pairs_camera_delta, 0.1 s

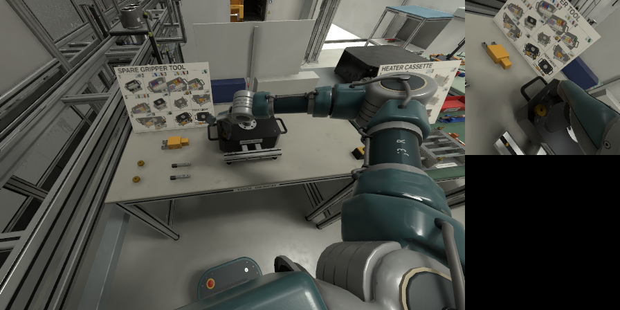R -31 -90 659, -2 61 79, -47 -70 54, 10, tips 13 29 125, 16 64 126, 7 45 70, -10 42 62, -22 41 56. Base. Head -17 52. Camera 1421, 0 -61 -79

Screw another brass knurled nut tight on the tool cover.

position x=+0 y=+0 z=-1 grip=+2 thumb thumb_x=+1 thumb_y=-3 thumb_z=-1 index index_x=-1 index_y=+3 index_z=-1 middle middle_x=+0 middle_y=+0 middle_z=-1 ring ring_x=+0 ring_y=+0 ring_z=+0 little little_x=+0 little_y=+0 little_z=+0 | base forward=+0 left=+0 turn_left=+0.0
